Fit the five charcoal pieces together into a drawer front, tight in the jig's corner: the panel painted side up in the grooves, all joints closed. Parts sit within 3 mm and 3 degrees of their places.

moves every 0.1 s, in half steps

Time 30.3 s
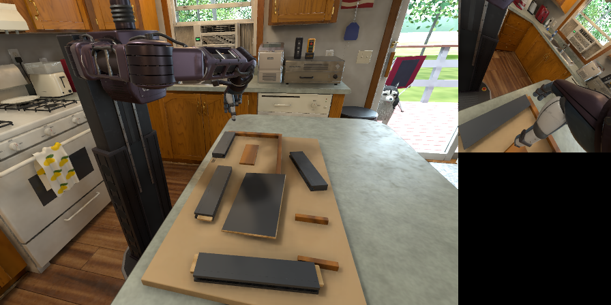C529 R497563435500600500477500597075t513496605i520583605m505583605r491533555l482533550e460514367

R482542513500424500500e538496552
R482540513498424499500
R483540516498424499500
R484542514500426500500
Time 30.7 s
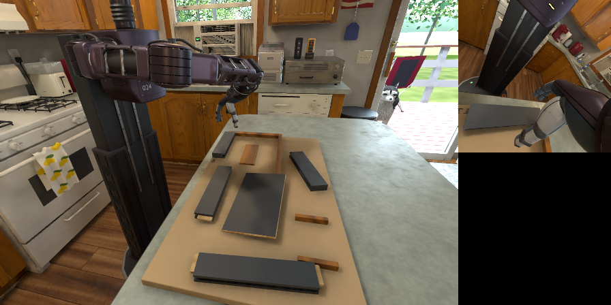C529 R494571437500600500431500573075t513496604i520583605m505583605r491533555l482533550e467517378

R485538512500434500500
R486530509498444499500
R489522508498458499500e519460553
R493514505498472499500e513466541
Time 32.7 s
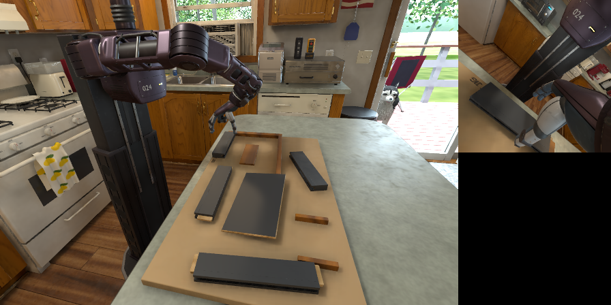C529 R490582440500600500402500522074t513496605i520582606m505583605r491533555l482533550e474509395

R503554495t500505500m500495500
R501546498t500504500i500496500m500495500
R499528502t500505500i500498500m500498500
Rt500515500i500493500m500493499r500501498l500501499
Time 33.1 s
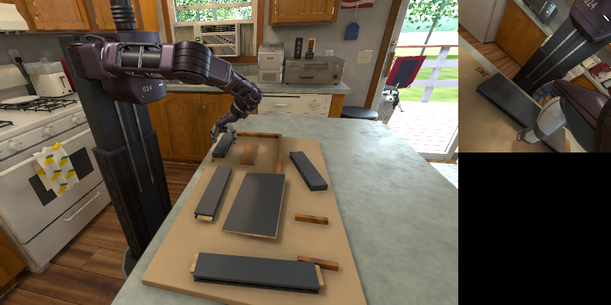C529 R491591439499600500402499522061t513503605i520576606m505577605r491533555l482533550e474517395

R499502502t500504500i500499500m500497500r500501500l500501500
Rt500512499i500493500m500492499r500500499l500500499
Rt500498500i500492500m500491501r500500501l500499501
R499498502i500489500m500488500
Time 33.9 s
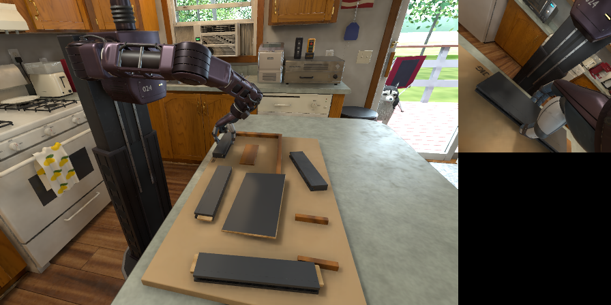C529 R491592439500600500402500522040t513513605i520565605m505565605r491534554l482532549e474517395

Rt503537487i498484497m500484495l501501498
Rt503537486i498478495m499478493r500500498l501500498
Rt503536487r500500498
Rr500500498l500500498
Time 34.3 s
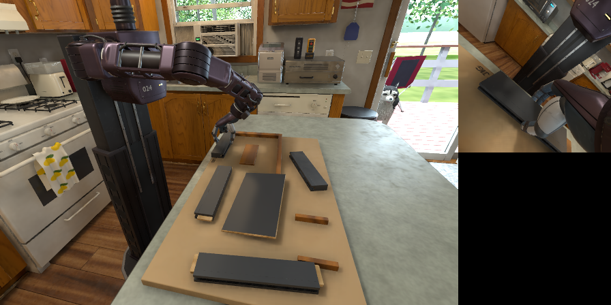C529 R491592439500600500402500522039t513515605i519566605m505566605r492534551l483533547e474517395

Rt503537486m500480493r500500498l500500498
R499484502
R499460502t503536487i499480495m500481494r500501498l500501498
R501436503501508498500e497448489
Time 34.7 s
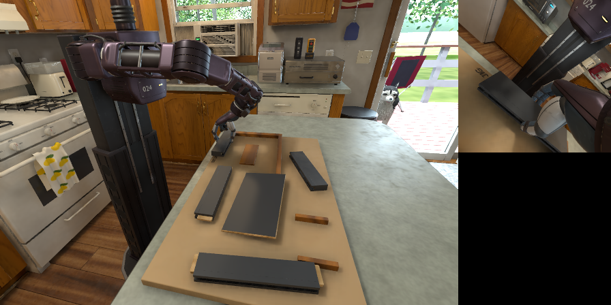C529 R491588439500600500402500522039t513514605i519566605m505566605r492534549l482533545e474515394

R507426504501518498500t502535487r500501498e495440488
R519440508500536500500t502534488i499481496m500482494l500501499e493466483
R530472511499552502500r500501499e492518473
R538496513500566500500i499482496e491544466
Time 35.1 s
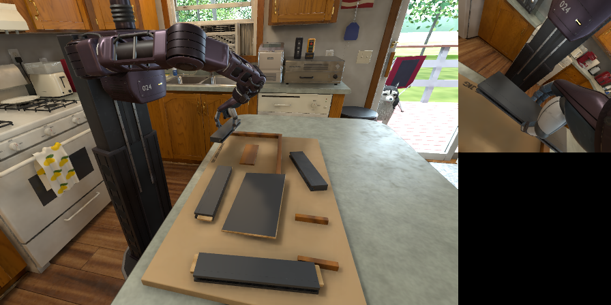C529 R493578440500600500407500538039t513514605i520566605m506566605r492535548l482534543e473509391

R542506515500570500500i498482496l500501500
R542506515500572500500
R541508517500572500500
R541508517501572498500
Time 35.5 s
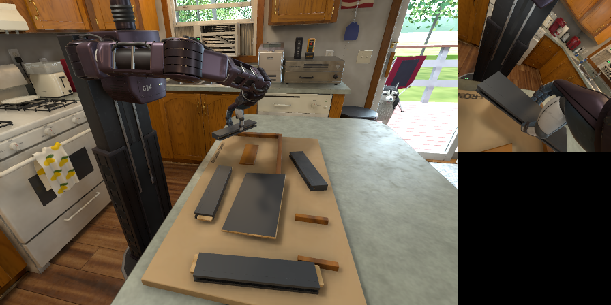C529 R503579443500600500440500580039t512514605i520565605m506566605r492536547l482535543e471515386

R542508515499572497500
R540506514499572497500
R540506514500572500500t504534489
R537506515501568498500
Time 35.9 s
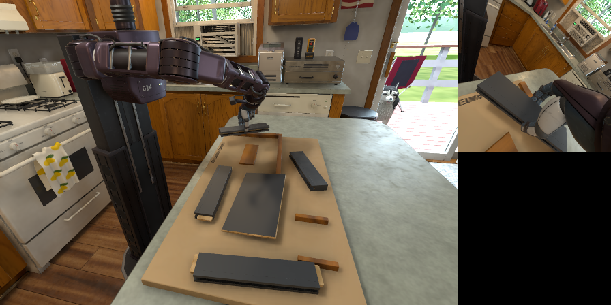C529 R511580445500600499485501599039t512514605i520565605m506566605r492536547l482535543e470515383

R534504513501560498500
R526504511501546498500
R518502509500532500500
R510500507498518499500
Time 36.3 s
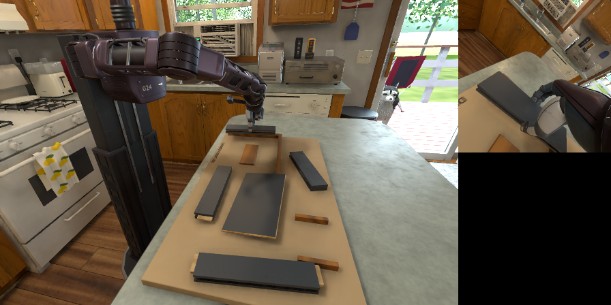C529 R517581447499600500519500598039t513514605i520565605m506566605r492536547l482535543e470512383

hold
R499498502
hold
hold
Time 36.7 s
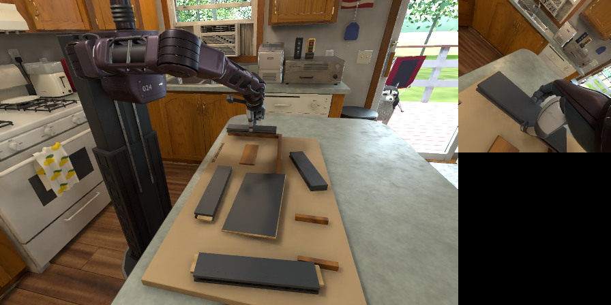C529 R517581447500600499522501598039t513514605i520565605m506566605r492536547l482535543e470511384

R500514500500502500500
R501530498
R501538498500502500500
R500534500
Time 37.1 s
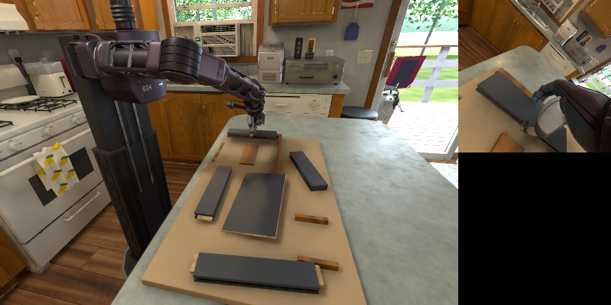C529 R518587447500600499523501597039t513514605i520565605m506566605r492536547l482535543e470514384

R499530502
R501528503
R509518500
R514508499t503526493i499487498m499487497
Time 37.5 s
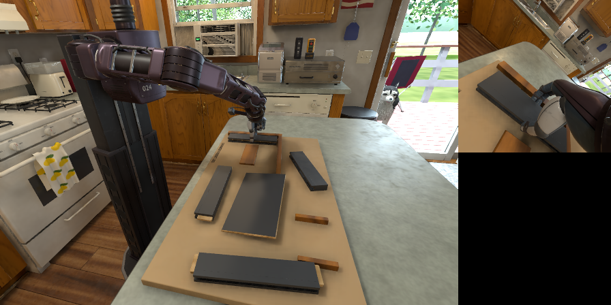C529 R519592447500600500523501597039t513514605i520565605m506565605r492536547l482535543e471519385

Rt501509499i500496500m499495500
R504500500t500499500i500501500m500501500
Rt499497500i500503500m500503500
R502502501t499495500i499505500m500505500
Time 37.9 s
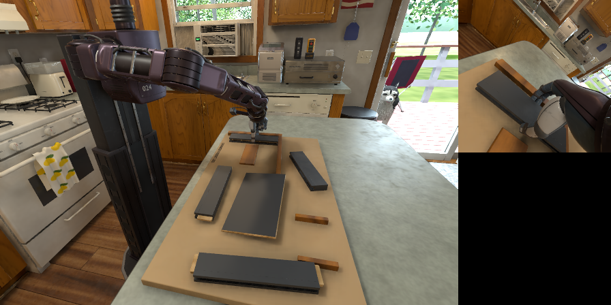C529 R520592446500600499523501597044t513511605i520568605m506568605r492536547l482535543e471520386

Rt499491499i499509500m500509500r500500501l501498502
Rt500493500i500506500m500506500r500499505l500499502
Rt500497500i500501500m499503500r500500504l500498505
Rt500501500i500498500m499502500r500499503l500499503
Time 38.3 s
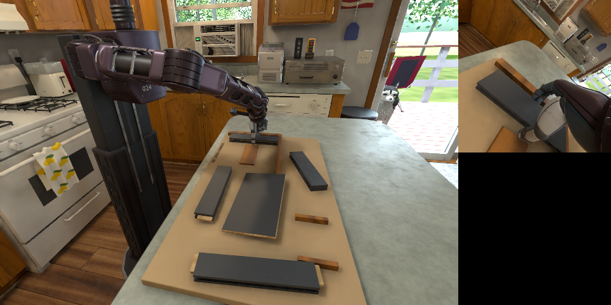C529 R520592446500600500523501597056t513504605i520574606m506572605r492535551l482533546e471520386

Rm499502500r500500502l500500501
Rt500502500l500500501
Rm500503500r500500502
Rm500504500
Rr500499503l501500502
R498496504508500497500r500499502
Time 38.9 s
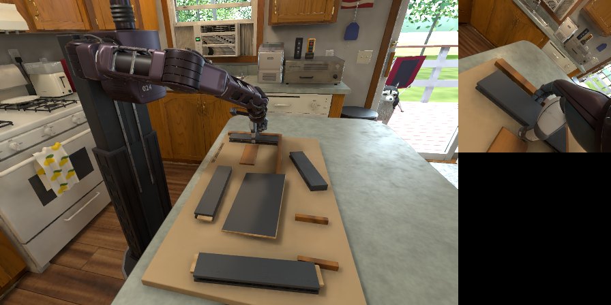C529 R520592446500600500523501597053t513506605i520572606m505572605r492534554l482533548e471520386

R496492503521500495500
R494488499531498494500l500500501
R491488495536498492500m500500501
R495490502531498494500m500498500
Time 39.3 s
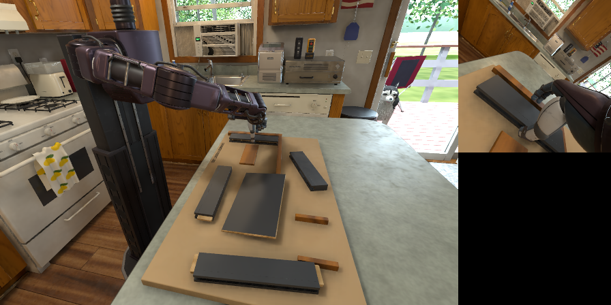C529 R520590447504598517522482596054t513506605i520572606m505575605r492534556l482533550e466528378

R502494517518500496500m500497500
R507498529
R507500529
R506500523e511496517
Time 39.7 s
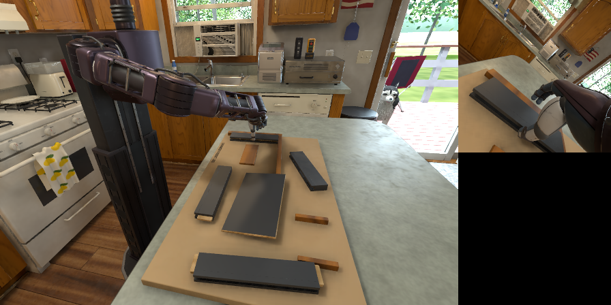C529 R521589451505597525522474594054t513506605i520572606m505572605r492534556l482533550e466532379

R506498519e509492514
R503498515
Rt499503500
Rt499505500
Rt499507500
hold
Rt499508500
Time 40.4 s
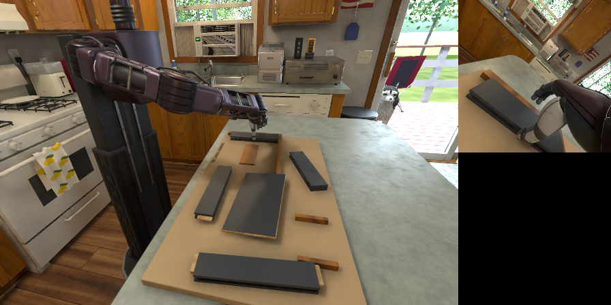C529 R521589452505597525522474594057t513503604i520572606m505572605r492534556l482533550e467531381

R498500495501498498500t499509500
R496494486t499509500
R496474486t499509500
R497452485497500501500
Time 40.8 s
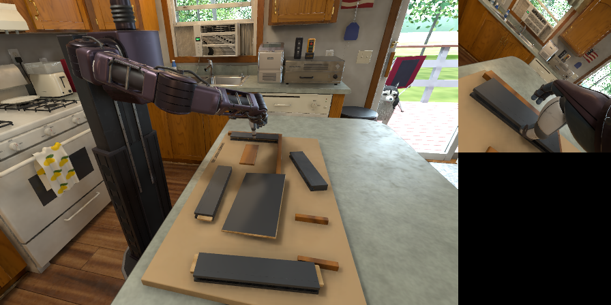C529 R521586450506596526521474594048t512511604i520572606m505572605r492534556l482533550e466531379

R497452458489502503500t500499500
R497464424482502504500t501496500e486442463
R500480398477504506500t501495500e485444465
R500490389474504507500
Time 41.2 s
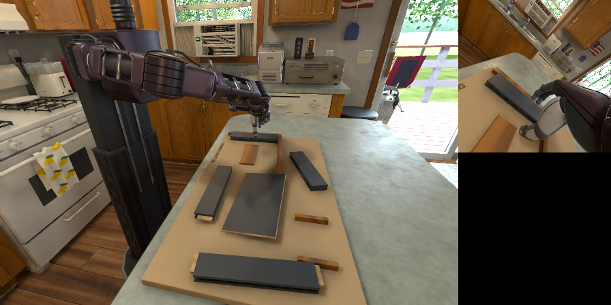C529 R521580434504599513524486596051t513508604i520572606m505572605r492534556l482533550e464520373

R499498386471504507500t500498500
R498498388471504507500
R500496389471504507500
R501496387471504507500
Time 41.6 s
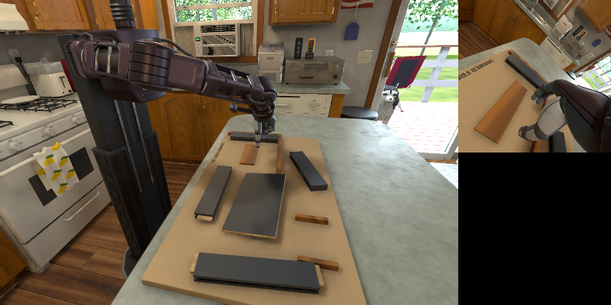C529 R521580410499600494526506596052t513507604i520572606m505572605r492534556l482533550e460515367

R501498387471504507500e489472490
R500498389473504508500
R499496400475504509500
R498496413477504508500
